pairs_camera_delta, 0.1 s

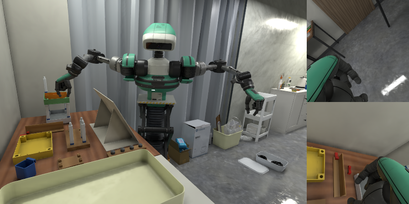R -530 -42 991, -5 97 25, -100 -5 1, 17, tips 15 24 124, 16 70 125, 7 43 74, -10 40 66, -21 39 60. L 562 61 957, -5 97 25, -42 -25 88, 11, tips 15 -28 124, 16 -65 125, 6 -43 74, -10 -41 66, -21 -39 60. Base. Camera 479, 4 -97 -25

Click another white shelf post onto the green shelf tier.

R: position x=+43 y=+29 z=-25 rotation rx=+0.4 ry=-9.2 rz=-2.4 grip=-1 thumb thumb_x=+0 thumb_y=+0 thumb_z=+0 index index_x=+0 index_y=+0 index_z=+0 middle middle_x=+0 middle_y=+0 middle_z=-1 ring ring_x=+0 ring_y=+0 ring_z=+0 little little_x=+0 little_y=+0 little_z=+0 | L: position x=+0 y=+0 z=+0 grip=+1 index index_x=+0 index_y=+0 index_z=+0 middle middle_x=+0 middle_y=+0 middle_z=+0 ring ring_x=+0 ring_y=+0 ring_z=+0 little little_x=+0 little_y=+0 little_z=+0 | base forward=+0 left=+0 turn_left=+0.0
